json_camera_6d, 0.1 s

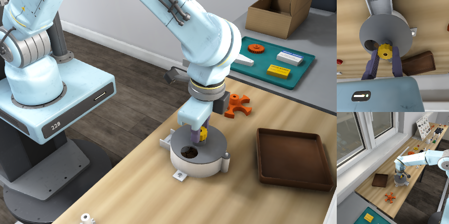R 73 30 654, 0 78 63, 51 -54 67, 30. Camera 518, 0 -77 -64
{"arm": {"position": [0.073, 0.030, 0.654], "rotation": [-0.859, -0.322, 0.398, 0.512, -0.543, 0.665], "gripper": 0.030}}

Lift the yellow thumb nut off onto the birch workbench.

{"arm": {"position": [0.064, 0.026, 0.654], "rotation": [-0.998, -0.039, 0.047, 0.061, -0.634, 0.771], "gripper": 0.021}}
